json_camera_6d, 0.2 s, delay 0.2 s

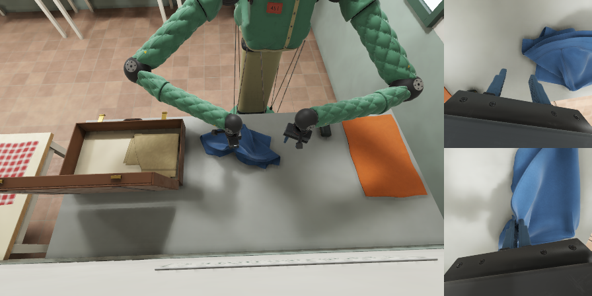R 50 -12 1094, 2 44 90, -19 -88 44, 5. L 343 -27 1023, 2 43 90, -91 -37 19, 48. Base. Camera 1894, -2 -43 -90
{"right": {"position": [0.050, -0.012, 1.094], "rotation": [-0.981, 0.182, -0.070, -0.194, -0.878, 0.438], "gripper": 0.005}, "left": {"position": [0.343, -0.027, 1.023], "rotation": [-0.413, 0.827, -0.380, -0.910, -0.367, 0.192], "gripper": 0.048}, "base": [0.000, 0.000, 0.000]}

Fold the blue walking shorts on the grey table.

{"right": {"position": [0.060, -0.064, 1.081], "rotation": [-0.981, 0.182, -0.069, -0.193, -0.879, 0.435], "gripper": 0.000}, "left": {"position": [0.340, 0.008, 1.044], "rotation": [-0.274, 0.870, -0.411, -0.962, -0.240, 0.133], "gripper": 0.048}, "base": [0.000, 0.000, 0.000]}
